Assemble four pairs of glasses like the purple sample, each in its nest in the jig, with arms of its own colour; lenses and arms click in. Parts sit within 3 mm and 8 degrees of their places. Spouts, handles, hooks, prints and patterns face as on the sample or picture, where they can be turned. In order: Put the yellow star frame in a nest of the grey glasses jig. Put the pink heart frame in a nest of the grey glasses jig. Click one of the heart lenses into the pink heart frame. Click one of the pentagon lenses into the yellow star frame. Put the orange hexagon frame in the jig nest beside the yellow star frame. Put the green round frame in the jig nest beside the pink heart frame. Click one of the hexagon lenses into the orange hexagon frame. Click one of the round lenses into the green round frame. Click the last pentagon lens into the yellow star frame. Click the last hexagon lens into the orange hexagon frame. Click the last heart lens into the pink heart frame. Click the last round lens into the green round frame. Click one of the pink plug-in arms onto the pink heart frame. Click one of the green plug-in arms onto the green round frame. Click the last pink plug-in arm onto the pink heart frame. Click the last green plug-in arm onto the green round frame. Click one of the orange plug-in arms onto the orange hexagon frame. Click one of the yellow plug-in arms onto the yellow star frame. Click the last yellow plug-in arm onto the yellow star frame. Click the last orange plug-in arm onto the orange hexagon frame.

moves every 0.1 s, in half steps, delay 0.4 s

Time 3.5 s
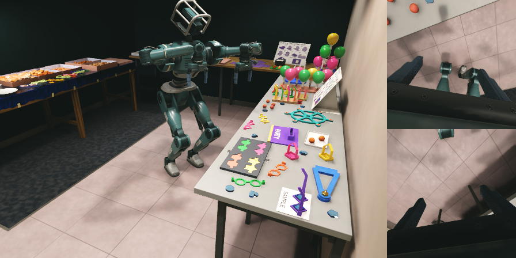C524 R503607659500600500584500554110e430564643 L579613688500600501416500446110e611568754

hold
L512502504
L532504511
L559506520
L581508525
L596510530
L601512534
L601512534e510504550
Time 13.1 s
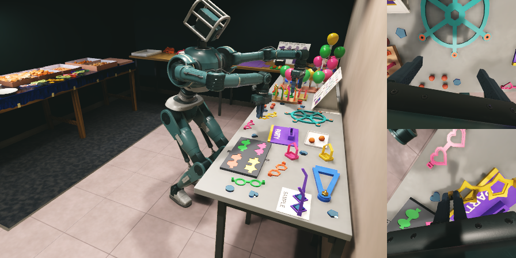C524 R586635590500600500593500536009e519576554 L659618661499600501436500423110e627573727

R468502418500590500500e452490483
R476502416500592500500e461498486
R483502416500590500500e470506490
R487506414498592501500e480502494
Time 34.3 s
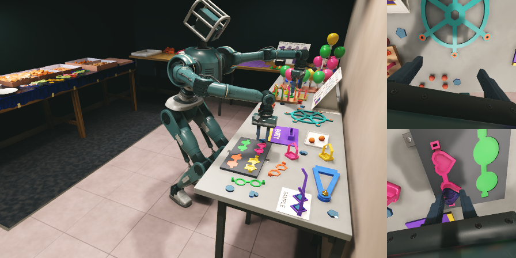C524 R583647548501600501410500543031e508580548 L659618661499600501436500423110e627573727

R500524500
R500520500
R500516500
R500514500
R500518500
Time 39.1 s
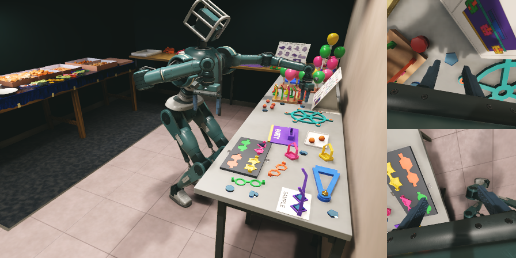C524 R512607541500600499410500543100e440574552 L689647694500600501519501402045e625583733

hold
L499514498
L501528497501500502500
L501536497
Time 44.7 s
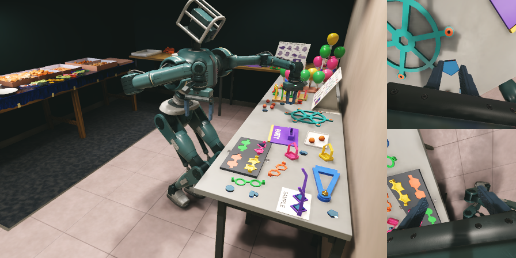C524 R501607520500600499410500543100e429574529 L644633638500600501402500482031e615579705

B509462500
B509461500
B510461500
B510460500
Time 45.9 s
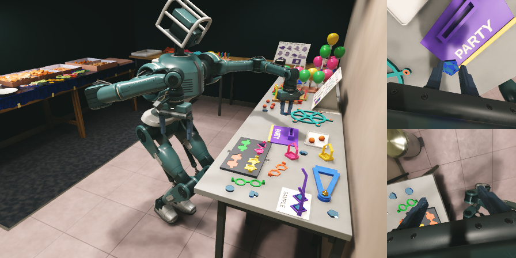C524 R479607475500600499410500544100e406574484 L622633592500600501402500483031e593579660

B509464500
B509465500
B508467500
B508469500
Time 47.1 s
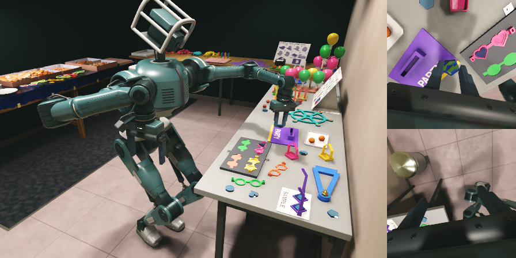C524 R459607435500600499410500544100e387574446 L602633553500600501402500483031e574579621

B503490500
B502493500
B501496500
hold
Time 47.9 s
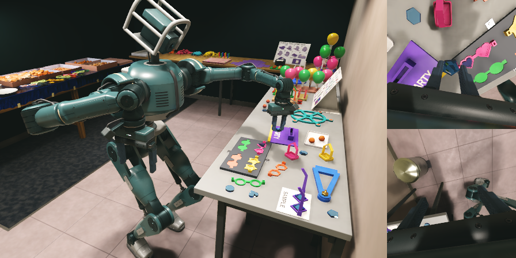C524 R455607426500600499410500544100e383574437 L598633544500600501402500483031e570579613

L453516454
L439520439
L432524432
L428526429e507508446
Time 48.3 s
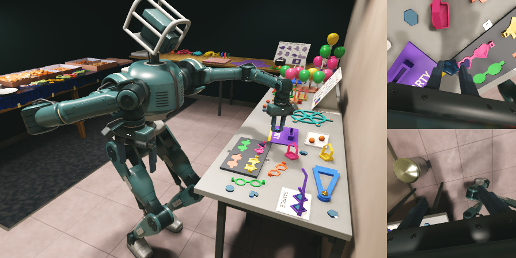C524 R455607426500600499410500544100e383574437 L595634541500600501402500483031e570579611

L428530429498498501500e504510439
L433532433e502514438
L440534441e499514442
L449534452
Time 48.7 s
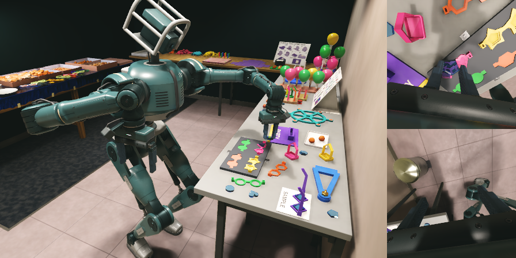C524 R455607426500600499410500544100e383574437 L581639527500600501402500483031e572581601

L461526463
L473522475
L486514485
hold
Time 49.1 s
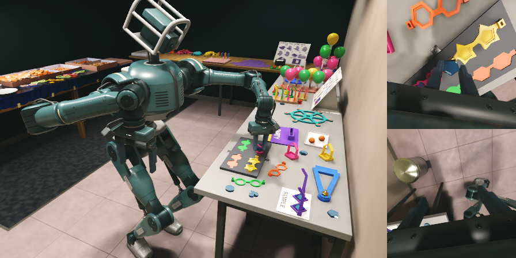C524 R455607426500600499410500544100e383574437 L568646514499600501402500482031e572584588

hold
hold
L500508500499500498500
L498518501
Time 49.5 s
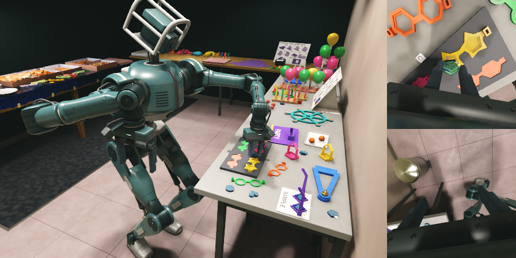C524 R455607426500600499410500544100e383574437 L564649510499600500402499482031e572586584

L498522501
L500520500
L500516500
L500512500
L500516500
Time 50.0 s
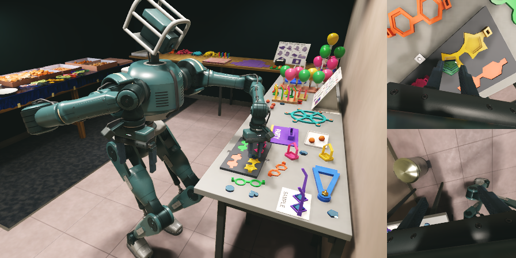C524 R455607426500600499410500544100e383574437 L564651510500600500402500482031e572587584

L500522500
L500530500
L500540500
hold
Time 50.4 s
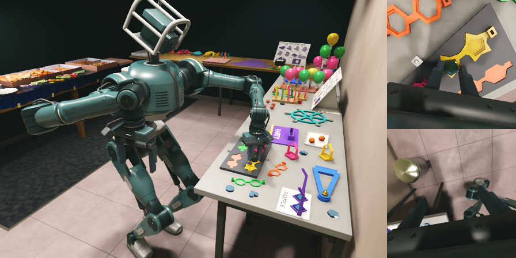C524 R455607426500600499410500544100e383574437 L564655510500600500402500482031e572589584

L501542502
hold
hold
L500520500
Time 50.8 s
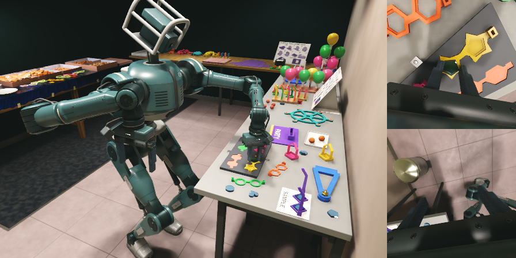C524 R454607426500600499410501544100e383574437 L564655510500600500402500482031e571589584

L500504500
L500500500
L500500500499500498510
L500498500499500498509
L500500500500500500500
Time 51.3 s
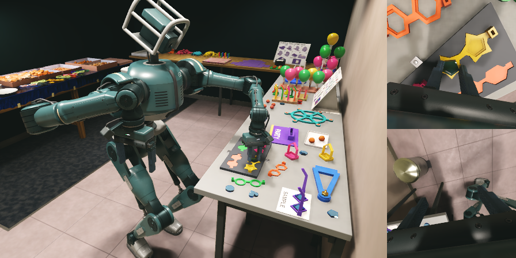C524 R455607426500600499410500544100e383574437 L564655510500600500402500482031e572589584

hold
L500496500
L500482500e502484499
L502464496500498500486
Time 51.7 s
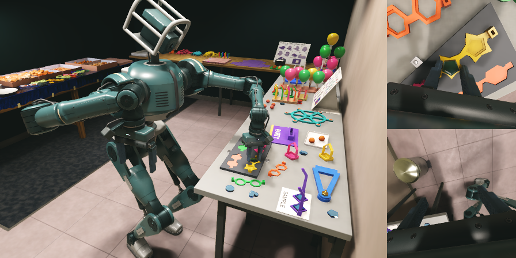C524 R455607426500600499410500544100e383574437 L564655510501600500402501482040e572589584

L511450479500486500500
L521446459500472500500
L530458439500450500500
L535478427500434500500
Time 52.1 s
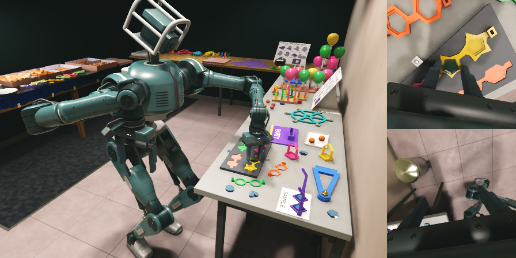C524 R455607426500600499410500544100e383574437 L564651510500600500402500481031e572587584

L536500429500434500500
L532514438500444500500
L524522452500466500500
L519520462499486498500
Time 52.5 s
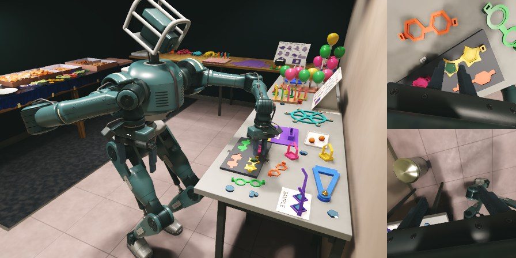C524 R455607426500600499410500544100e383574437 L569643500500600500410500455026e570584573

L511514479
hold
L500502500500500500500
hold
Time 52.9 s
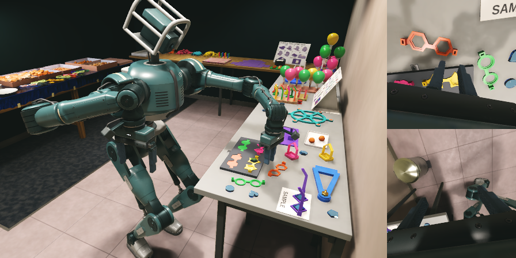C524 R455607426500600499410500544100e383574437 L576645488500600501430501428026e566586561

L500500500
L500502500e501490502
L501512502e501498497
L503524501
L500534500
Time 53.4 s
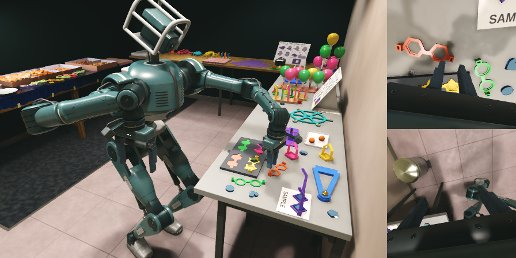C524 R455607426500600499410500544100e383574437 L577647486500600501431501428026e565586560

L500538500
L500532500
L500526500
L499514498
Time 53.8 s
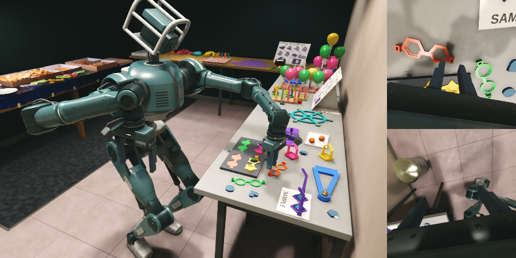C524 R455607426500600499410500544100e383574437 L577650486500600501431501428026e565588560

L500508500
L500504500
hold
hold
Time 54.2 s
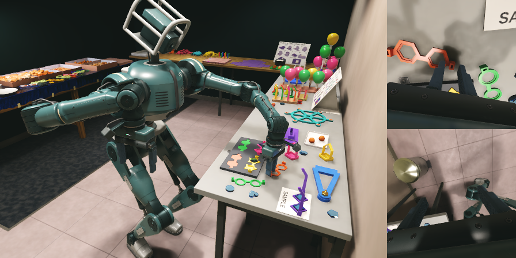C524 R455607426500600499410500544100e383574437 L577657486500600501431501428026e564590559

L500500500500500500474
hold
hold
hold
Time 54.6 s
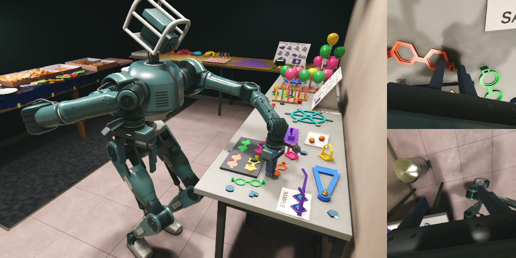C524 R455607426500600499410500544100e383574437 L577657486500600501431501428026e564591559

hold
hold
hold
hold
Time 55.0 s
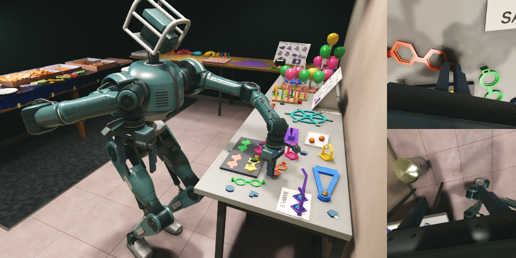C524 R455607426500600499410500544100e383574437 L577657486500600501431501428009e564591559

L500478500
L498454504500504500500
L487440520500522500500
L476442538500542500500
L476454541501564502500e520472544
L477470535501580502500e515476535
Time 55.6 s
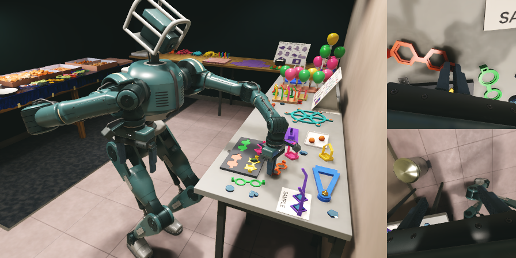C524 R455607426500600499410500544100e383574437 L576651487501600500429501430009e565589560

L478482533503588501500
L479486534500588500500
L479488534500588500500
L477492535500588500500
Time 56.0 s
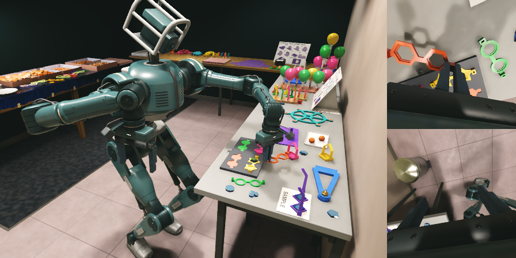C524 R455607426500600499410500544100e383574437 L572642494500600500406500466009e569583569

L477494535502590499500e507494531
L477498535502590499500e506494529
L477500535501590502500e506496532
L477504535501588502500e506496532
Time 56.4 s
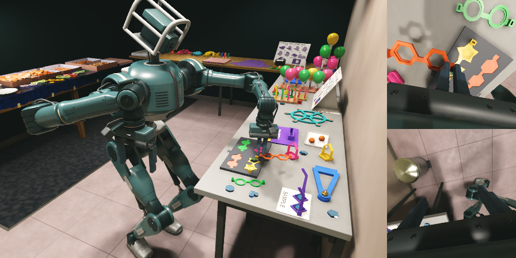C524 R455607426500600499410500544100e383574437 L567640501500600500405500530009e571582577

L477506535500588500500
L477510535500588500500
L477512535500590500500
L477516535500590500500
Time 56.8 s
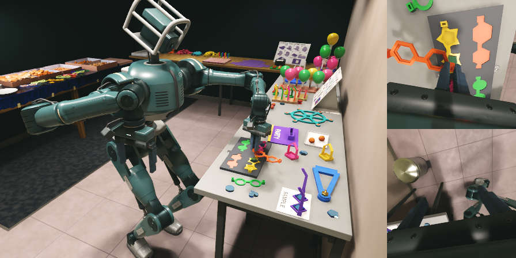C524 R455607426500600499410500544100e383574437 L562640509500600500443500582009e572581583

L476520538502586499500
L476524541502576499500e501500532
L476526538501550502500
L479522531501522502500
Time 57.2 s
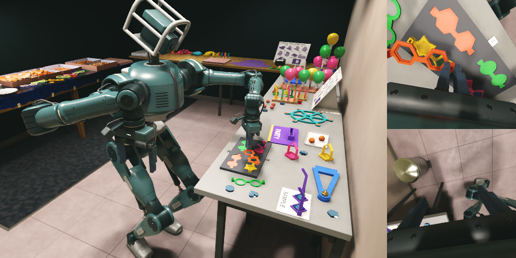C524 R455607426500600499410500544100e383574437 L557642516500600500506500600009e573583590

L487514520
hold
L500500500
hold
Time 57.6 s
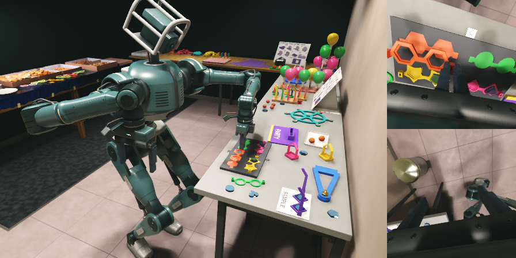C524 R455607426500600499410500544100e383574437 L551647524499600501543500590009e572584596

L500502500
L500512500498500501500
L498522501
L500524500
L500522500
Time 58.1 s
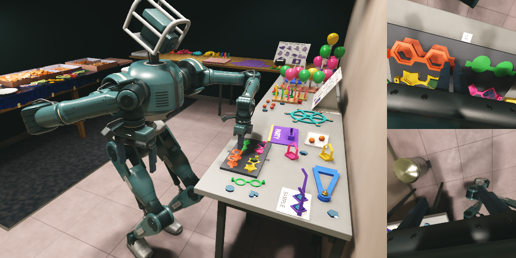C524 R455607426500600499410500544100e383574437 L551648525499600501543499590009e572584596

L500518500
L500512500
L500508500
L500506500
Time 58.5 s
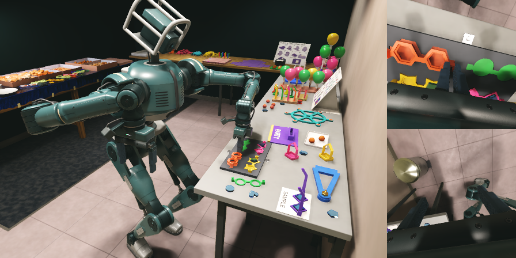C524 R455607426500600499410500544100e383574437 L551653525499600500543500590009e572586597

hold
hold
L500500500
hold
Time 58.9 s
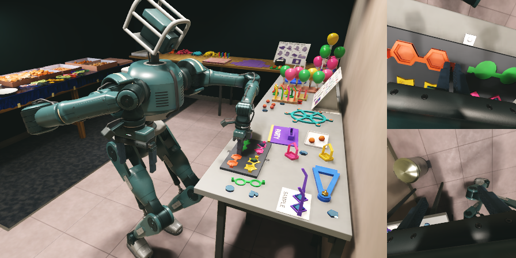C524 R455607426500600499410500544100e383574437 L551654525499600500543500590009e572587596

hold
hold
L500500500500500500511
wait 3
L500494500
L502478499
L504460488499496498500
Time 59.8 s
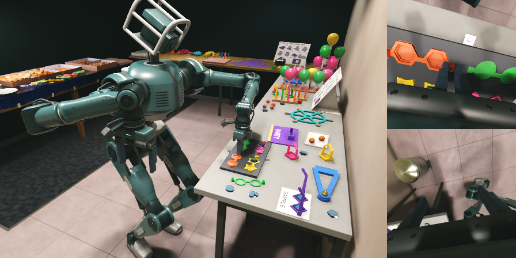C524 R455607426500600499410500544100e383574437 L551654525499600500543500590020e572587596

L510452463500482500500
L515454441500464500506
L518466435500440500500
L517478436500424500500
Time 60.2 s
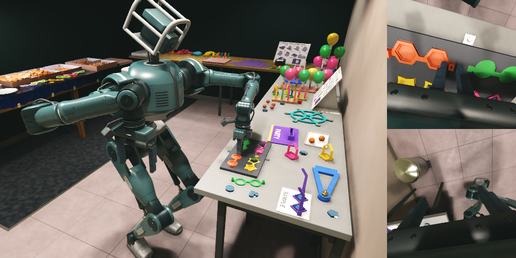C524 R455607426500600499410500544100e383574437 L551651525499600500542500591020e572585596

L519486436500420500500e493494443
L519490436500418500500e491490444
L518494437499418498500
L518498437499418498500
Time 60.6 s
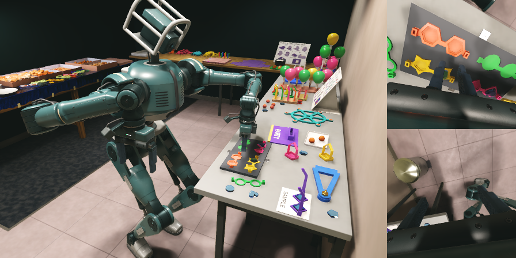C524 R455607426500600499410500544100e383574437 L555643513499600500510500599026e572583585

L518502435500418500500
L518506435500418500500
L518510437500418500500
L519512439500422500500
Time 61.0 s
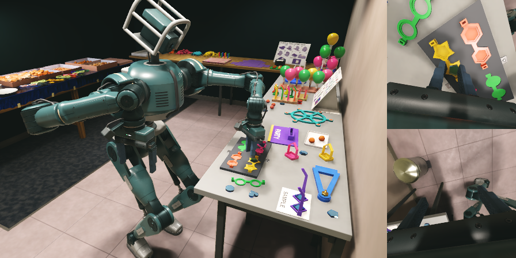C524 R455607426500600499410500544100e383574437 L559641500500600500452500588026e570582572

L519516436500430500500e467500436
L516518438499448498500e465500439
L514516447499472498500
L510512463499490498500
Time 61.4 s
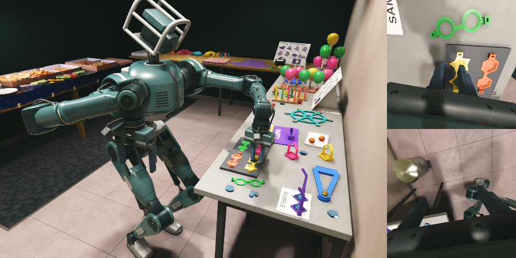C524 R455607426500600499410500544100e383574437 L563643486500600501410499545026e565585559

L506506482
hold
hold
L502512499
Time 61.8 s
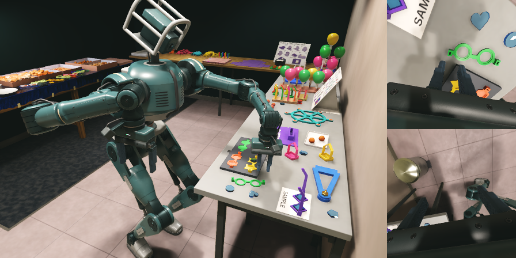C524 R455607426500600499410500544100e383574437 L566646474500600501401499514026e558585547

L502526499
L500536500
L498536501
L499532498
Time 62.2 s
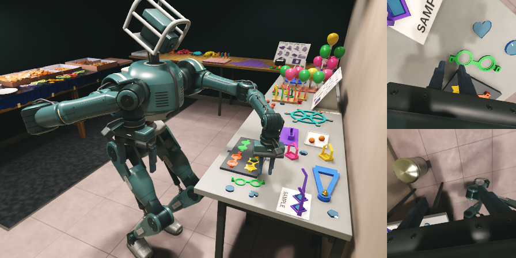C524 R455607426500600499410500544100e383574437 L567647473500600501401500514026e557586547

L500524500
L500516500
hold
L500504500
